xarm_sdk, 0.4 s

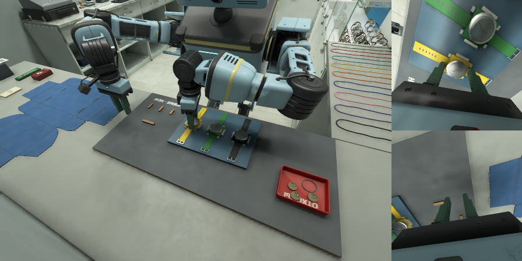R 532 -226 88, 0 1 -100, 0 -100 -1, 29. L 444 12 46, 0 0 -100, 96 28 0, 55. Base. Camera 869 262 493, -61 -35 -71, -45 89 -5
right.set_servo_cartesian([532.3, -226.1, 88.2, -179.6, 0.1, 0.2])
right.set_gripper_position(226)
left.set_servo_cartesian([444.0, 12.4, 46.4, 179.9, 0.1, 106.3])
left.set_gripper_position(424)
base.move(0.0, 0.0, 0.0)

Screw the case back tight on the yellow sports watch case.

left.set_servo_cartesian([443.9, 12.3, 46.6, 179.9, 0.1, 150.2])
base.move(-0.2, -0.2, 0.0)
